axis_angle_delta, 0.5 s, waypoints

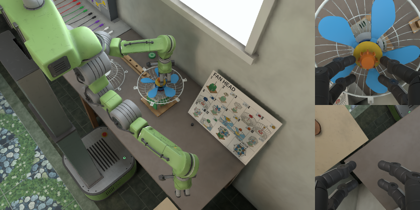R 122 -669 207, 0 1 -100, 56 83 1, 36, tips 19 -26 147, 18 26 146, -18 26 147, -18 -26 147. L 447 -206 205, -1 0 -100, 57 82 0, 40, tips 19 28 147, 18 -28 147, -18 -28 146, -18 28 147. Base. Camera -165 -854 1350, 35 40 -84, 75 -66 0

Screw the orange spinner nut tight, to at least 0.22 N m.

right position: 0.0 0.0 0.0; rotation: -0.87 0.49 -0.01 0.1; gripper: 3.6; thumb: 0.0 0.0 0.0; index: 0.0 0.0 0.0; middle: 0.0 0.0 0.0; ring: 0.0 0.1 0.0
left position: 0.1 1.9 0.1; rotation: 0.00 0.00 1.00 63.4; thumb: 0.0 0.0 0.0; index: 0.0 -0.1 0.0; middle: 0.0 0.0 0.0; ring: 0.0 0.0 0.0
base: 0.0 0.0 0.0
